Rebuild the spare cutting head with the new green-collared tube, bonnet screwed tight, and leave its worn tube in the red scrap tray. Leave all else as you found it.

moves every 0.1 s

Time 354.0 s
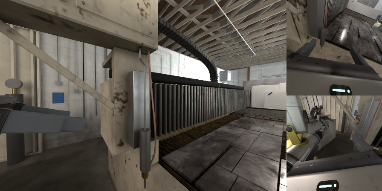C501 R555507265408507538535475590110e613570216 L463513296566529569573496432110e389543299 E534501

hold
R500506503499502500500
R500516508497505499500
R499529514494509498500
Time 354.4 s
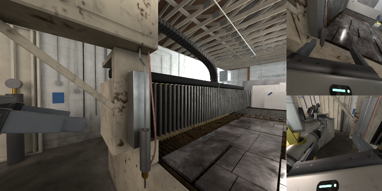C501 R555512268410509543540477589110e613571214 L463513296566529569573496432110e389543299 E534501

R499540519492513497500
R500547522491515497500
R501549523490515497500
R503550522490516496500
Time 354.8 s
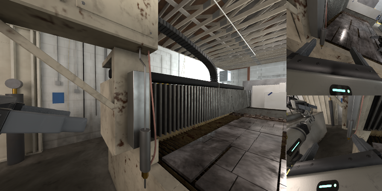C501 R555532277421519559557487581110e612577204 L463513296566529569573496432110e389543299 E534501

R504551520489516496500
R506552518489516496500
R508552518490516496500
R509552517490516497500
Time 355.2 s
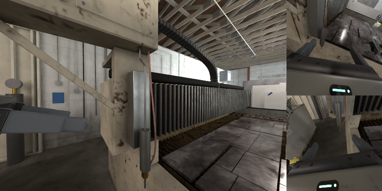C501 R557551284436532570573494569110e611580193 L463513296566529569573496432110e389543299 E534501

R510552515490515497500
R512553513490515496500
R512553511490516496500
R511553506490516496500
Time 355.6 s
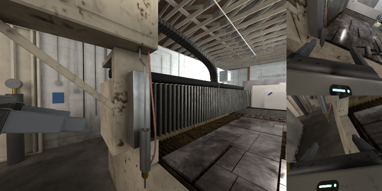C501 R562576290457547578588499548110e610582188 L463513296566529569573496432110e389543299 E534501

R510554501490517496500
R508552497490517496500
R506547495490515497500
R505538494492512497500
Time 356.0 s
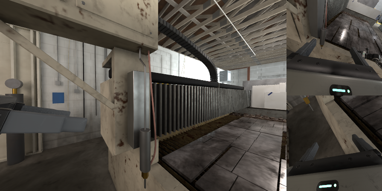C501 R566598289478560577596501527110e606588184 L463513296566529569573496432110e389543299 E534501

R503527495495509498500
R501515497497505499500
R501506499
hold
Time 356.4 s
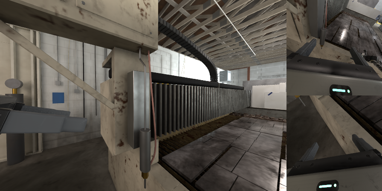C501 R566603288483563576598500521110e604591183 L463513296566529569573496432110e389543299 E534501

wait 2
L501500501
L504500505499501500500
L510500511498503501500
L518500519497504502500
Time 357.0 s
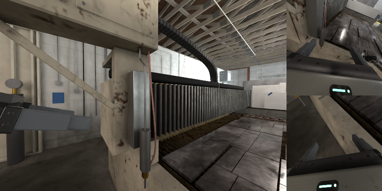C501 R566603288483563576598500521110e604591183 L465513298567530568572496431110e390544301 E534501

L526502527496505503500
L532507533495507504500
L539515539495508504500e518509525
L545525543495508505500e522513527
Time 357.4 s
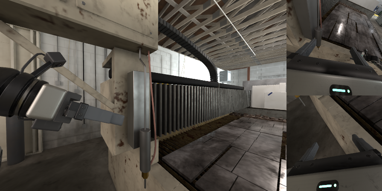C501 R566603288483563576598500521110e604591183 L476515310571538560566494425110e395545307 E534501

L550537544495509506500e522516525
L553549541496510507500e523521522
L554562535497511507500e524527519
L553573525498511508500e522532516
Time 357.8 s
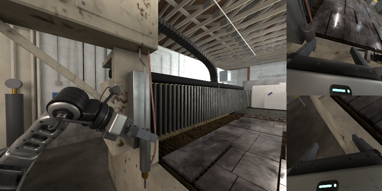C501 R566603288483563576598500521110e604591183 L500536329574550545554495416110e404554317 E534501

L550581513498512508500e521533511
L545584500499514507500e518534505
L539584488500515506500e516536500
L532580477500514506500e514534498
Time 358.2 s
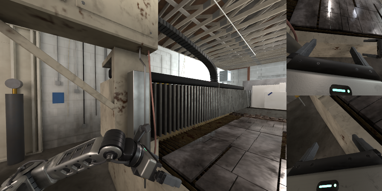C501 R566603288483563576598500521110e604591183 L520571331575559530538498407110e413569319 E534501

L526571470500514505500
L519559467500513503500
L514547469500511501500
L509534474500509501500
